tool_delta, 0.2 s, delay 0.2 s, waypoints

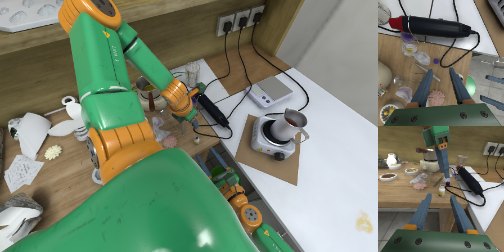R 59 516 192, -41 30 86, 91 0 42, 48. L 10 498 319, 22 95 21, 72 -1 -70, 42. Camera 571, 0 86 52, 100 0 0

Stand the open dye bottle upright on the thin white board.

R501501500500500500501 L478510488479522553504
